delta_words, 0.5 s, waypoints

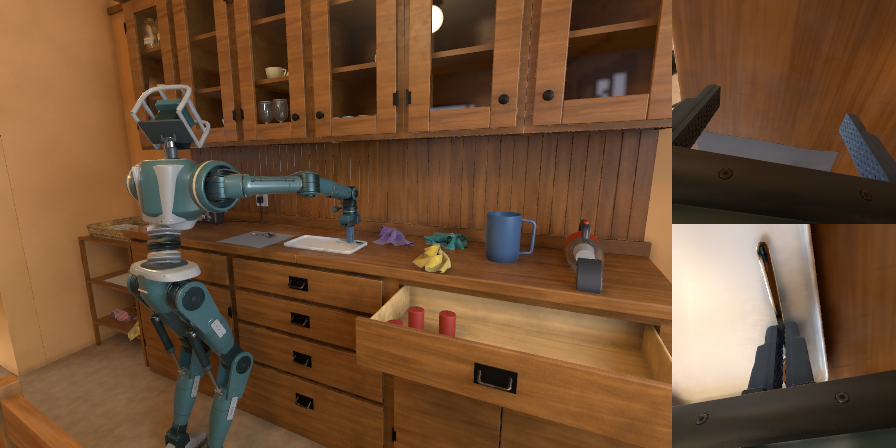R 53 393 1585, 0 100 0, 49 0 87, 5. L -633 295 1885, 1 100 0, 54 -1 84, 110. Base. Camera 599, -1 20 98, 100 3 0

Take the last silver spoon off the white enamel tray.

R left 4 up 38 near 1 close 1 B500500500
